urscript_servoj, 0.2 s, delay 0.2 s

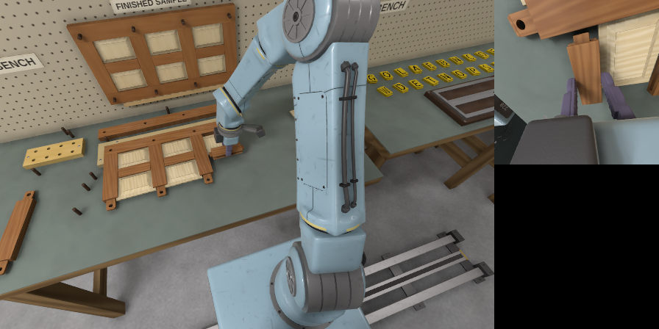R joints 14 31 26 120 -21 36 -80, 485 68 54, 0 12 -99, 100 0 0, 33. Torso joints 506. Base. Camera 10 162 635, 56 -19 -80, -31 -95 0
servoj([0.2448, 0.5480, 0.4502, 2.0998, -0.3732, 0.6217, -1.4020])
rq_move(137)
set_torso([0.506])
set_base([0.000, 0.000, 0.0000])

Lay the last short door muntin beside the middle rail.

servoj([0.2342, 0.5724, 0.4362, 2.1013, -0.3783, 0.5921, -1.3852])
rq_move(171)
set_base([0.000, 0.000, 0.0001])
